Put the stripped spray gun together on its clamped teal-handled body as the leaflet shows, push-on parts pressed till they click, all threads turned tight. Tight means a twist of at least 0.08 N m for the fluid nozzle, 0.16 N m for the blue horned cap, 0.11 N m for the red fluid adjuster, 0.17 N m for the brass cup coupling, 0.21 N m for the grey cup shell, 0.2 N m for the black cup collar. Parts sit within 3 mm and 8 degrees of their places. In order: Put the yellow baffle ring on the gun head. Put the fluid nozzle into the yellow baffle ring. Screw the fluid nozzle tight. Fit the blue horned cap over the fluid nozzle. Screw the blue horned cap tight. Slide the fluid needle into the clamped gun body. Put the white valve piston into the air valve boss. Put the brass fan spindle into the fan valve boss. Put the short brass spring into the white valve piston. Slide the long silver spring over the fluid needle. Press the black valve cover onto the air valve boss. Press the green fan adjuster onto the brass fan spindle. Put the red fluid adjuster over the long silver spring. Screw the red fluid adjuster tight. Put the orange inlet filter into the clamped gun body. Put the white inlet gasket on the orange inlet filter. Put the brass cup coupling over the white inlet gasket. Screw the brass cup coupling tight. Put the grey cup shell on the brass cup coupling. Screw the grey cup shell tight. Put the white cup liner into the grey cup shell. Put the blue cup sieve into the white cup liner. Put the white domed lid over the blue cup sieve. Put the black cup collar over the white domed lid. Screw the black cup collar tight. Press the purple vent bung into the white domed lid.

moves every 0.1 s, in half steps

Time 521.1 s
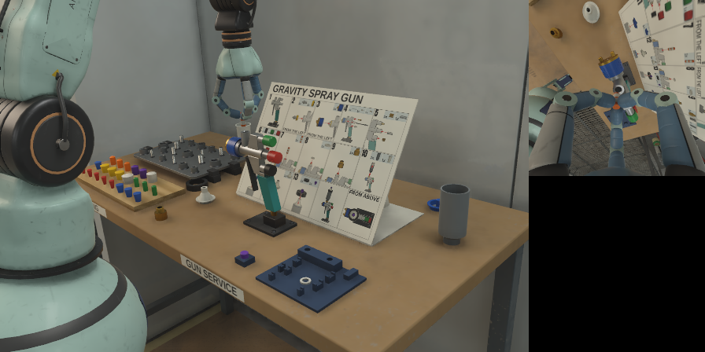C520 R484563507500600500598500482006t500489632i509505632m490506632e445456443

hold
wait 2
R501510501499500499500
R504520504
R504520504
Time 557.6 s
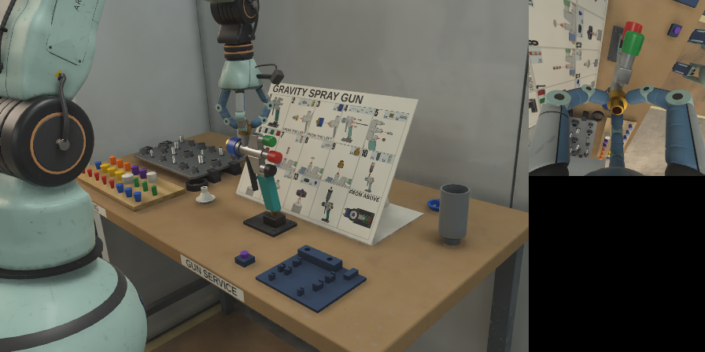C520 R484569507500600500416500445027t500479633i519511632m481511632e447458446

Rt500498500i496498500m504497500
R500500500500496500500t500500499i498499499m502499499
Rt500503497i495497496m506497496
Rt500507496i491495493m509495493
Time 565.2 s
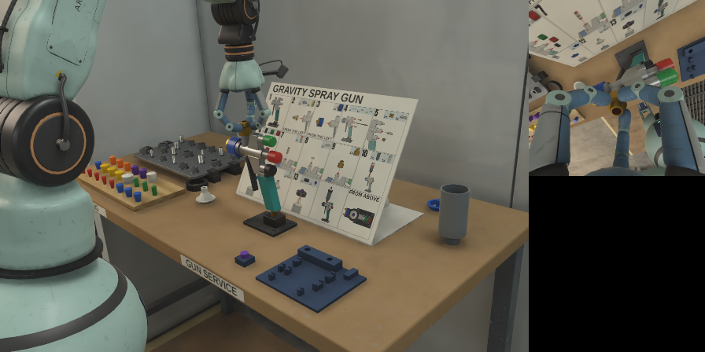C520 R485569508500600500479500402022t500482631i518499631m490519631e447458446

Rt500506496i485506493m504480492
R497500500500504500500t500502499i496501498m503495498
Rt500499500i501500500m500501500
Rt500497500i503501500m498502500
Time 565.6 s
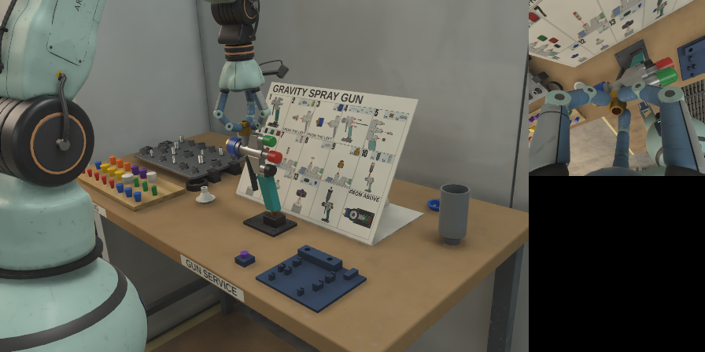C520 R485569508500600500478500403023t500481631i518500631m490519631e447458446

Rt500495500i504502500m495503500
Rt500492501i507508501m490499501
Rt500495501i504512501m491496501
Rt500498501i501510501m493495501
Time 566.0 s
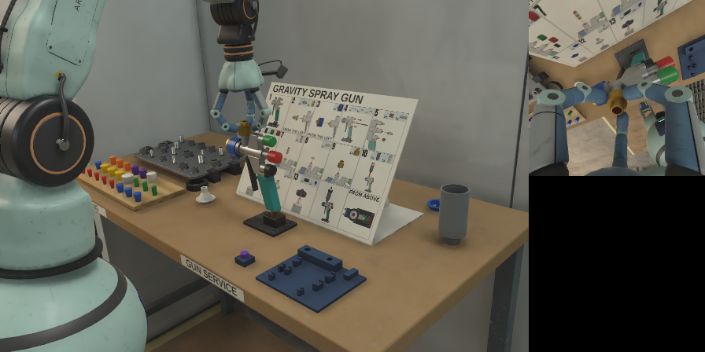C520 R484569508500600500477500403035t500474632i524507632m482518632e447458446

Rm496495500
R500494500i499502500m498497500
R500480500
R500468500
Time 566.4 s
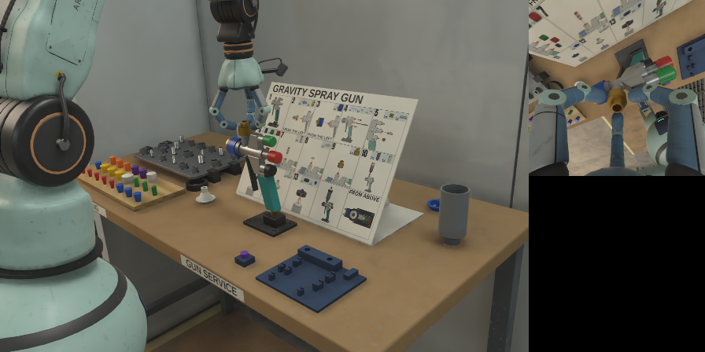C520 R484567508500600500477500403036t500474633i523512632m478514632e446457445

R499464499m499499500
R499470499
R500484500
hold
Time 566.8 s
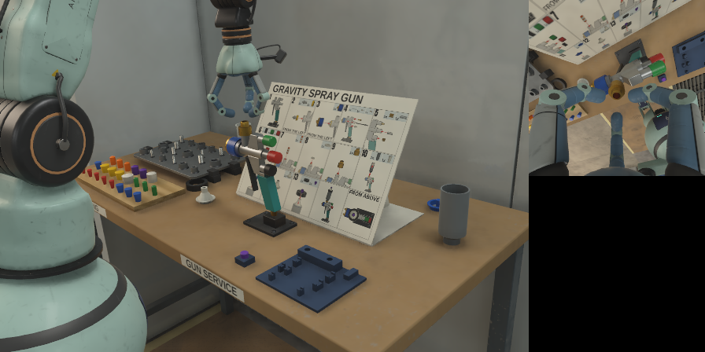C520 R484561507500600500477500403036t500474633i523512632m477513632e445456443

hold
Rt500499501i501501501m499501501
Rt500489509i509506509m491506509
Rt500472515i526516516m474515516
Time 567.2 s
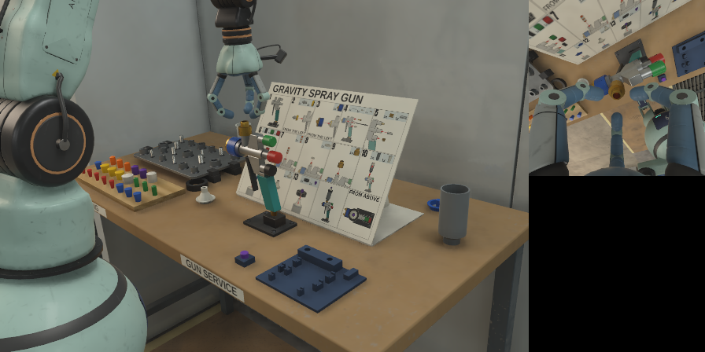C520 R484561507500600500477500403048t500468638i528516638m472516638e445456443

Rt500459513i540524513m460523513
Rt500461506i537522505m463521505
Rt500472499i524514498m476514498
R500498500t500484498m489506498
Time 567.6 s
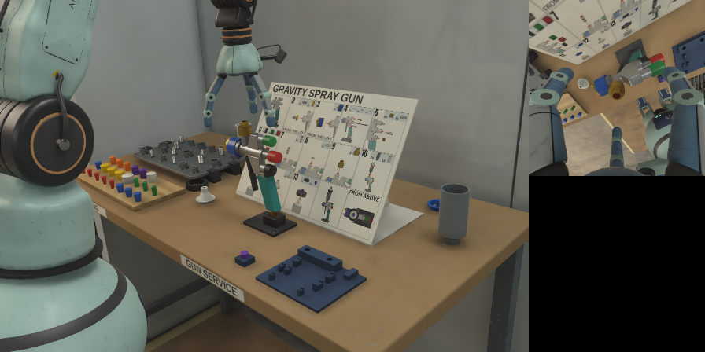C520 R484561507500600500477500403141t500422648i569540647m432539647e445456443

Rt500493498
hold
R504500498t500510500i492495500m509495500
R516496490t500514500i489494500m510494500
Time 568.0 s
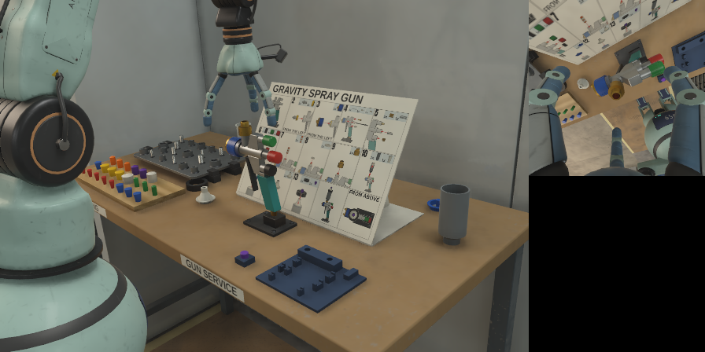C520 R485561507500600500477500403136t500424647i566538647m434538647e445456443

R537494476t500512500i490494500m509495500
R561502461500498500500t500507499i491494499m509495499
R580510445500488500500t500505500i490494500m509495500
R589516435500466500500t500504500i490494500m510495500
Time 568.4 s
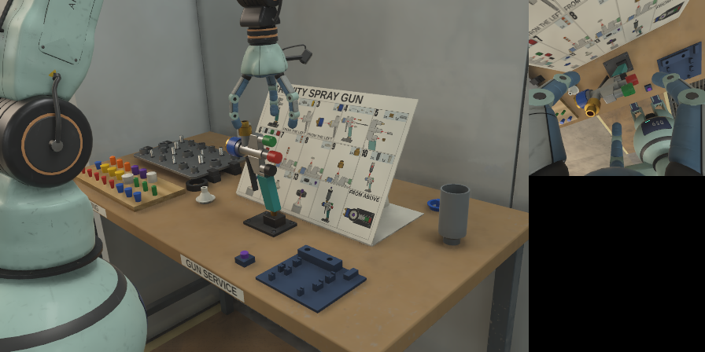C520 R499562498500600500485500401110t500435647i553530647m446531647e448456441

R589518432500448497500t500506500i489494500m510494500
R589520429500434497500t500507500i489494500m510494500
R589520429499424499500t500508500i490494500m510494500
R591518431499420499500t500508500i490494500m510494500
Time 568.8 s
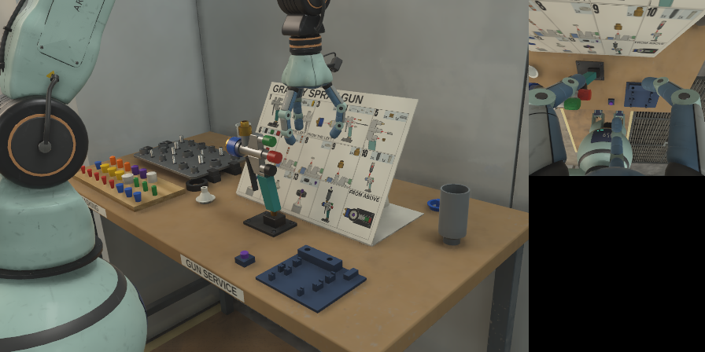C520 R519566483500600500535500406086t500444647i541523647m458524647e457459440

R591518433500418500500t500508500i496498500m509495500
R594518436501416499500t500509500i496498500m504498500
R597516444500416497500t500510500i497498500m504498500
R605516454500412497500t500501500i497498500m504498500
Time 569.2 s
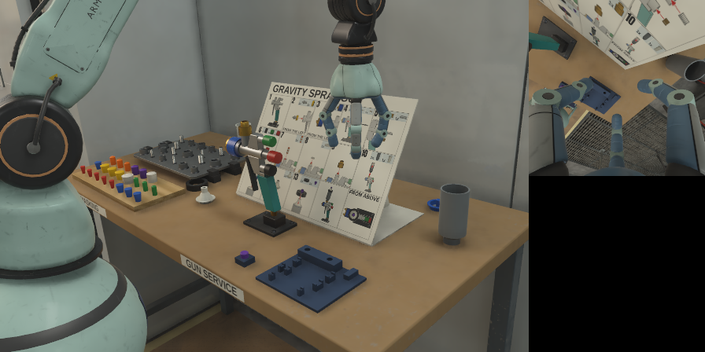C520 R540570470500600500584500446069t500455647i536521647m464521647e469465438

R608518465500410497500t500511498i483490495m517490495
R609522479500412497500t500503500i498499500m502499500
R611524489500412497500t500516497i486492495m514492495
R609528500500412497500t500500501i508505502m492505502
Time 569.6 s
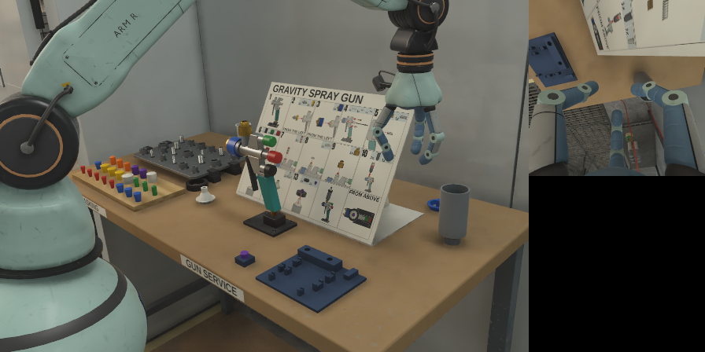C520 R565574466500600500600500509045t500465645i525514644m476514644e485479439

R601532509500416497500
R584536513500428497500
R562536512500446497500
R540534509501466499500
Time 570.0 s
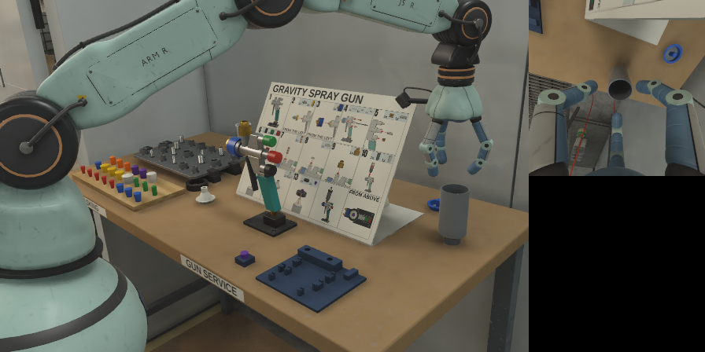C520 R581582468500600500584500554063t500460647i534520646m466520647e499500441

R523528507501484499500m499500500
R509520505
R501514501
R500508500500500500500
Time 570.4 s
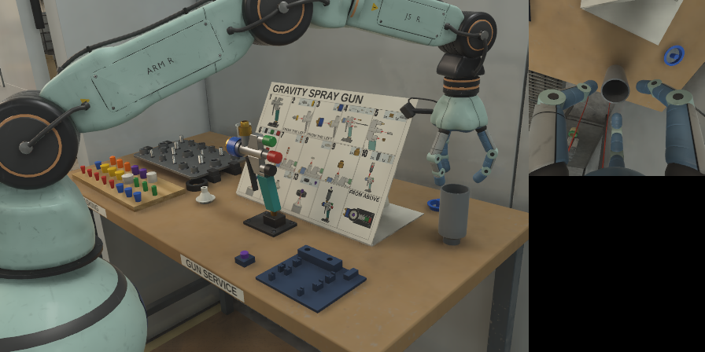C520 R583586469500600501582500558064t500460647i535520646m466520647e502506441

R500504500
hold
hold
hold
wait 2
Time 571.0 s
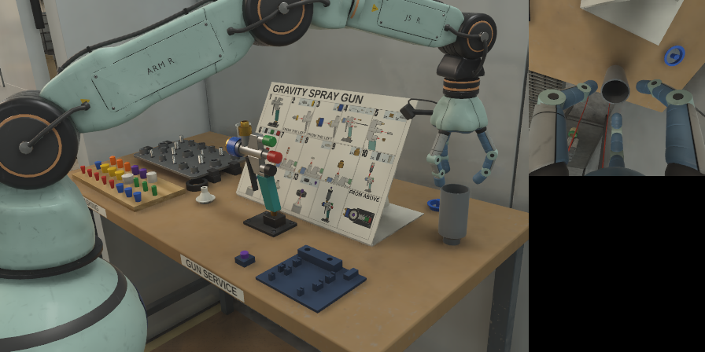C520 R583587469500600501582500558064t500460647i535520646m465520647e502507441

R503522497499500499500
R505542494
R505546494
R503536497t500505500i495497500m504498500
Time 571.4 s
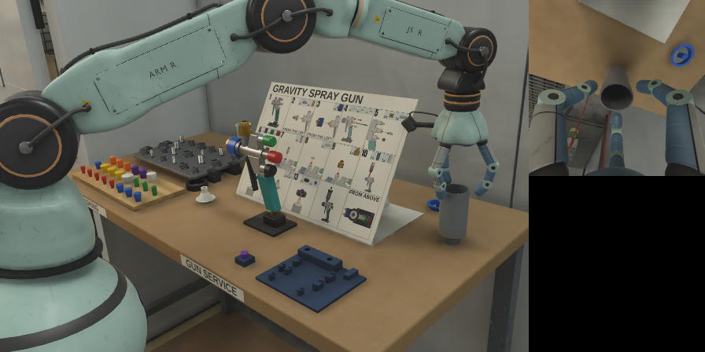C520 R584593468500600500582500558064t500460647i535520646m465520647e503510441

R500520500i491495500
Rt500505500i496498500m504497500
Rt500505500i496497500m504497500
Rt500505500i497498500m504497500
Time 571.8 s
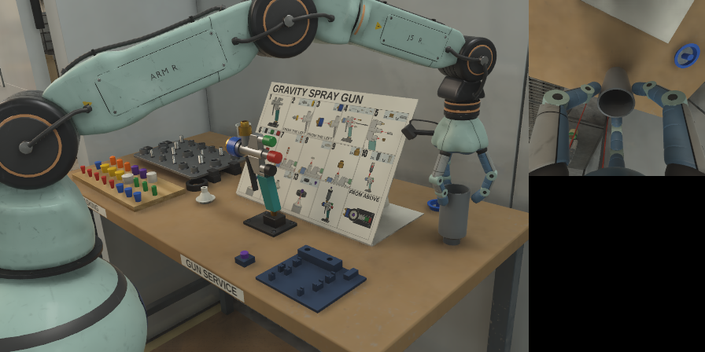C520 R584596468500600500582500558052t500466647i529517647m470517647e504511441

Rt500501500i499499500m501500500
Rt500505498i493496498m507497498
Rt500510496i486492495m513493495
R500498500t500513495i483490493m516491494
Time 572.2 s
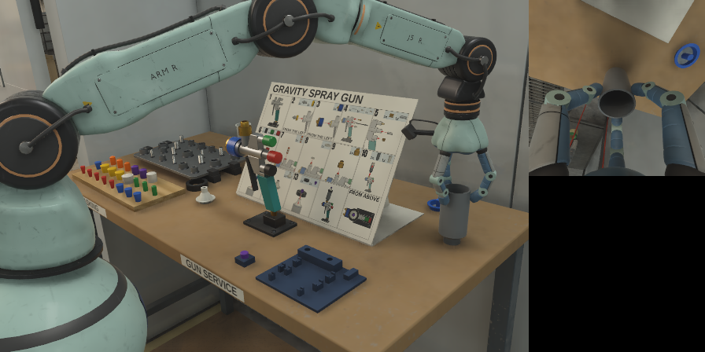C520 R584596468500600500582500558047t500469646i527516646m473516646e504511441

R499482499
R493462499500498500500
R476440494500486500500
R456422493500468500500
